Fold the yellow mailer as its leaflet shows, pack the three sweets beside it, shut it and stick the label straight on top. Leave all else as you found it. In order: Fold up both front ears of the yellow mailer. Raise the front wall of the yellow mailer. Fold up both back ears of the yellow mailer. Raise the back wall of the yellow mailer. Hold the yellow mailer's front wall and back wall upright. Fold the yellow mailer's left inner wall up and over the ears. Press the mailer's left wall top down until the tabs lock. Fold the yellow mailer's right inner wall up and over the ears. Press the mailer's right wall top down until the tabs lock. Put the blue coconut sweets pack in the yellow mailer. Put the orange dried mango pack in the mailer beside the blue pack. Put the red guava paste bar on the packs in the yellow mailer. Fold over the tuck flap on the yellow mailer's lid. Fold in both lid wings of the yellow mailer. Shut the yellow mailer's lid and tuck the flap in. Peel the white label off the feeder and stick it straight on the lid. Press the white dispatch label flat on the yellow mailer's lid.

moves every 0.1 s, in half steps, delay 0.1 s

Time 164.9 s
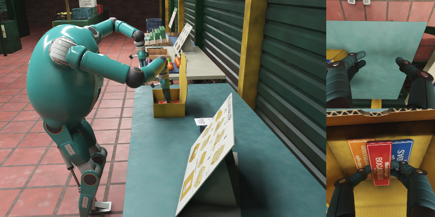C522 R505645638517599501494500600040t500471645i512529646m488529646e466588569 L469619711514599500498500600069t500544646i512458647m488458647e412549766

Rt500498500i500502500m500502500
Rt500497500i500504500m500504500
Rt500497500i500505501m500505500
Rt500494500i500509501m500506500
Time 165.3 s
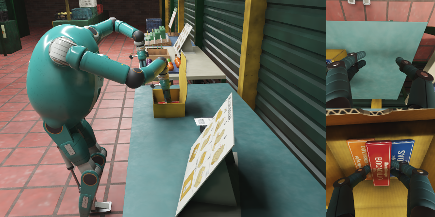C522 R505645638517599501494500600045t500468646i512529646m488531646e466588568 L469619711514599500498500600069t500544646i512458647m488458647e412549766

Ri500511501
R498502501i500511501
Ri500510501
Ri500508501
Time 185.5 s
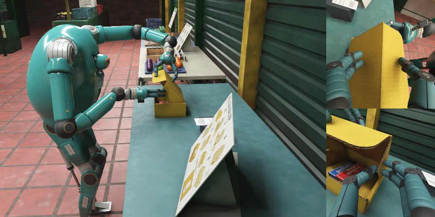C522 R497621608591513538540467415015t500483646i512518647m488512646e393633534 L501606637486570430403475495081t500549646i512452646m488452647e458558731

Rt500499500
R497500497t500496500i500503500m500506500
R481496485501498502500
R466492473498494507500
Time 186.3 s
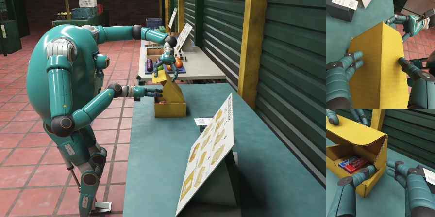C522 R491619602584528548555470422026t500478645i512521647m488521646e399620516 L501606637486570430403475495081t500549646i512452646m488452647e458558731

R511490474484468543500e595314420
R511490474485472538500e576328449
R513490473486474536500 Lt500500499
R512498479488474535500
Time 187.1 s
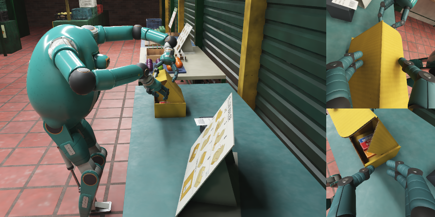C522 R495620594531573561590498457026t500478645i512521647m488521646e431573501 L501606637486570430403475495081t500549645i512452646m488451647e458558731

R497546539
R498538528 L498502501501500496500t500497500i500503500m500502500
R500530513 L498506501505502488500t500494500i500505500m500504500
R499524504 L497510503509504482500
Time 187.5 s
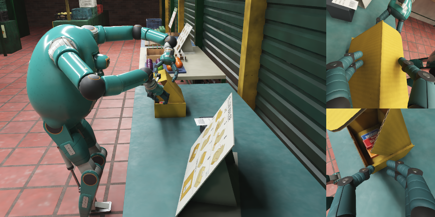C522 R495628601527574561591500459026t500478645i512521647m488521646e434579505 L501606637486570430403476495080t500549646i512452646m488451647e457558731

R501522502 L495510504511502480500t500495500i500504500m500505500
R499518503 L495512504512502477500t500496500i500503500m500506500
L497514503512502477500i500503500
L499514503513500475500t500495500i500504500m500507500
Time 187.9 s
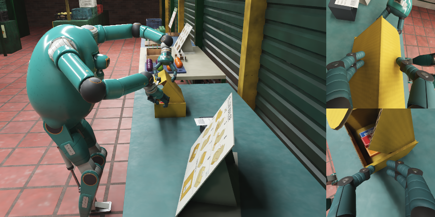C522 R495632601528574562591500459024t500480644i512521647m488521646e434582506 L501609637497577436400493496070t500543646i512458646m488455647e456554733

R501506502 L498514501513500475500t500495500i500505500m500506500
Rt500496502 L498514501513500475500t500494500m500506500
L498516501513498473500t500495500i500504500m500506500e499468496
Rt500495502 L498516501513498473500t500494500i500504500m500506500
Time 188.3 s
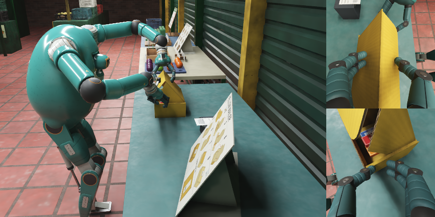C522 R494632601528574562591500459024t500480645i512521647m488521646e434582506 L500612638512582444401512496061t500539646i512462646m488460647e456548733

L497516499513498473500t500494499i500505499m500506499
Rt500495502 L497514499511498480500t500495499i500505499m500506499
L500508500505498490500t500495499i500505500m500506499
Lm500505500
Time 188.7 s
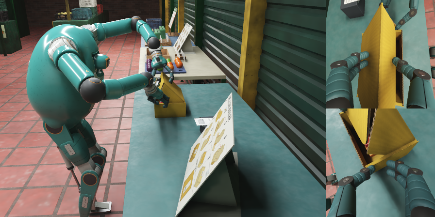C522 R495632601528574562591500459025t500479645i512521647m488521646e434582506 L500614637527583451404529496052t500534645i512468646m488464646e456545732

Rt500494502 Lt500496500m500505500
L501502502t500497500
L499506503503500497500t500499500m500503500
L495514504507498487500t500501500i500500499m500501500
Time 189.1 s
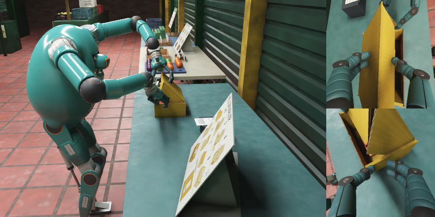C522 R495632601528574562591500459025t500479645i512521647m488521646e434582506 L500614638528583451405530496049t500533645i512469646m488464647e456545732

L492520502509496481500t500500499i500501500
Rt500495501 L490522501511494480500t500499500
L488526502511494480500m500502500
Rt500496501 L488530502509496481500t500495500i500503500m500505499
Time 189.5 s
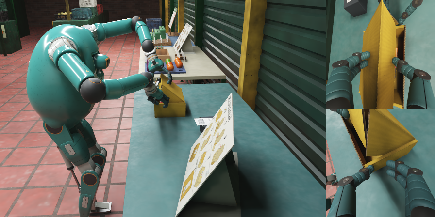C522 R495632601528574562591500459027t500477646i512521647m488521646e434582506 L498617638538581456409541496051t500534644i512469646m488464647e456546732

L487530500509496482500
Rt500498500 L487530498509494489500
L489526497506494494500i500504500
Rt500499500
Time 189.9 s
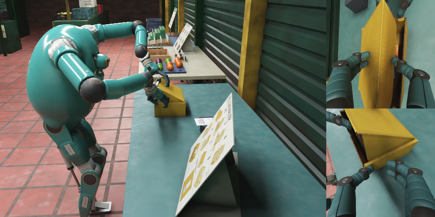C522 R495633601528574561591500459028t500476646i512521647m488521646e434582506 L496622638550578463415552497050t500533645i512469646m488464646e458552730

Li500503500
hold
Rt500500501
R499492498t500501500 L498506501500502506500t500498500i500502500m500503500e501490497
R499474496500504500500 L495510504497504518500t500499500i500501500m500501500
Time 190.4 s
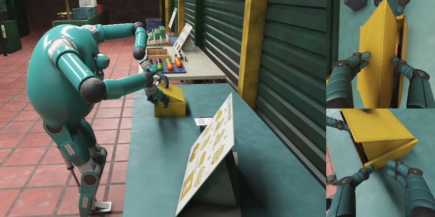C522 R494633602527574561591500459028t500476646i512521647m488521646e434582506 L495624638551578464416553496049t500533645i512470646m488464646e459553729

R502458485499504498500 L493510504496506528500t500501500i500499500m500499500
R506454465496504493500t500501499 L492510502497504537500t500502500i500497500m500498500
R513466448488502483500 L492512500498502540500t500500499i500499500m500501500
R523490438477502467500t500501500 L492514500498500542500t500501500i500498500m500501500
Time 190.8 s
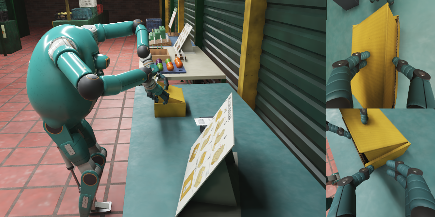C522 R495624596532574559590495457027t500477645i512521647m488521646e431575502 L493626638533586461406535498055t500536645i512468646m488459646e458548729

R530510436467504456500 L492514500498500540500t500508500i500490500m500495500
R534518435463506449500 L491516499499500536500m500495500
R534518435464506446500 L491518499498500528500t500507500i500491500m500495500
R536518432464506446500 L494520500498500521500t500504500i500495500m500497500
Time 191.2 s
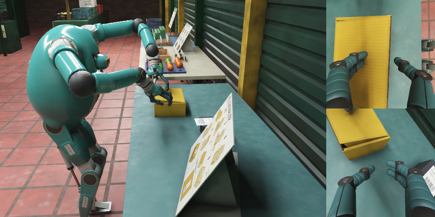C522 R501625584554572543583462459026t500478646i512521647m488521646e426574499 L491628638512591460401512498067t500541645i512461646m488454646e459549727

R536518434463506447500 L496516499501500516500
R536520434463506447500e462552499 L497510499501500510500
R538522434464506446500 L498498501m500502501
R540522433464506446500 L501472502e497482503
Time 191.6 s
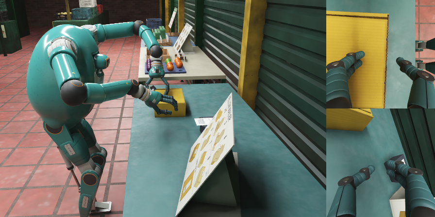C522 R511629567584551521555420474026t500478646i512521647m488521646e415586498 L490630638502591459400502498075t500545645i512456646m488449646e460551726

R538520434463506447500 L514452510496498499500t500504500i500496500m500500501e490472514
R538518434463506447500 L534450527491494490500m500500501
R528518447470504457500 L555468548487490485500m500502500
R513514473485502478500 L576482564483486480500
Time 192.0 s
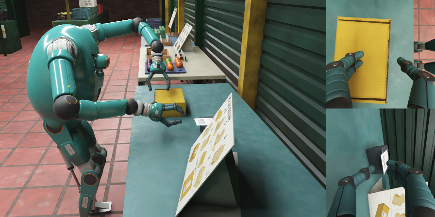C522 R518632554597523509524403494026t500478646i512521647m488521646e408598501 L493622641505590457400504496079t500548645i512454647m488450647e458547730

R504502492 L588486573482484476500
R502500499499502498500 L591490577482484474500
L591490577482484474500
L591490577480484475500e471526534
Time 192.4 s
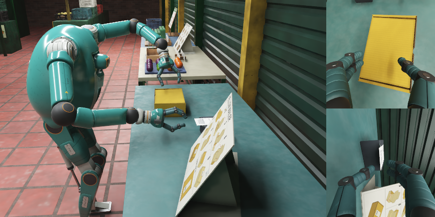C522 R520633551599514507514401501026t500478646i512521647m488521646e405604504 L514618658527580447404521482079t500549645i512453646m488452647e449552743

L574492563483488478500
R500500500 L537498532492494488500
hold
hold
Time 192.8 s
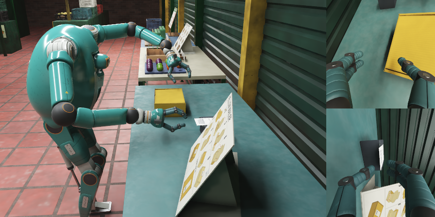C522 R520633551599514506514401501026t500478646i512521647m488521646e405604504 L526616668540571442408530474079t500549645i512453646m488452647e446555746

hold
L500500500
R503502501t500504500i500497500m500497500
R523508501t500503499i500498500m500499500
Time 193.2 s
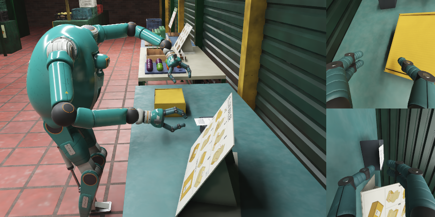C522 R520633551599514506514401501025t500479646i512521647m488521646e405604504 L526616668540571442408530474079t500549645i512453646m488452647e446555746

R549514504t500506498i500496499m500496499
R556514506t500501500i500499500m500501500
R547508504t500503500i500498500m500498500
R534504502t500499501m500499501
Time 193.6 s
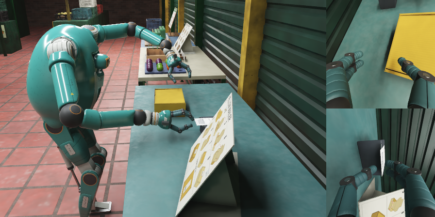C522 R531636551599514506514401501019t500483645i512518646m488519646e412608509 L526616668540571442408530474079t500549645i512453646m488452647e446555746

R528502502t500501500m500499500
R525502501t500498500m500499500
R523502501m500499500
R515502502
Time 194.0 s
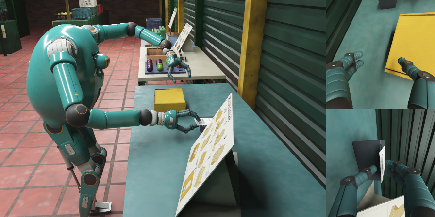C522 R536636552599514506514401501018t500482645i512517646m488518646e416609512 L526616668540571442408530474079t500549645i512453646m488452647e446555746

hold
hold
Rt500502500i500497500m500497500
Rt500504500i500496500m500495500
Ri500496500
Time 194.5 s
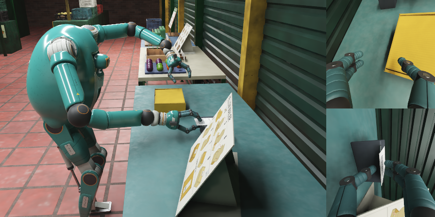C522 R537636552599514506514401501015t500483645i512515646m488515646e417609512 L526616668540571442408530474079t500549645i512453646m488452647e446555746

Rt500504500i500495500m500495500
Rt500504500i500495500m500495500
Rt500504500i500495500m500495500
Rt500504500i500495500m500495500
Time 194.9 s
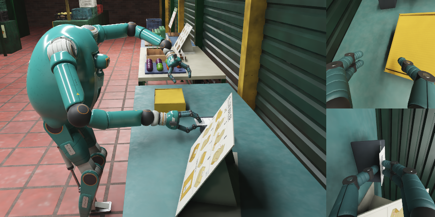C522 R537636552599514506514401501005t500488645i512510647m488510647e417609512 L526616668540571442408530474079t500549645i512453646m488452647e446555746

Rt500504501i500500499m500500499
Rt500504501i500501500m500501500
Rt500504500
Rt500501498i500496499m500496499
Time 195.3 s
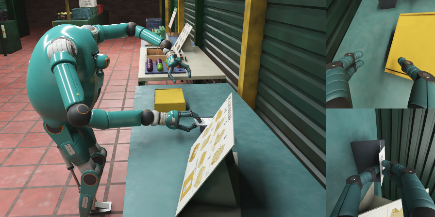C522 R537636552599514506514401501001t500493646i512510647m488511647e417609512 L526616668540571442408530474079t500549645i512453646m488452647e446555746

Rt500503497i500494498m500493498
Rt500503498i500493498
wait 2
R487494498
R474482498
R461466497t500506497
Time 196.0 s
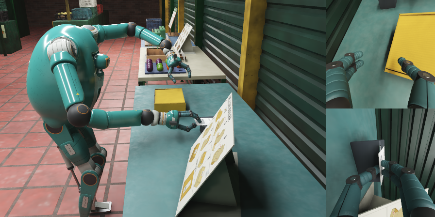C522 R536635552599514506514401501000t500491646i512506646m488507646e416608510 L526617668540571442408530474079t500549645i512453646m488452647e446555746

R447452498t500508496e474458458 L497498499
R449440503t500507497
R450442515
R454452540
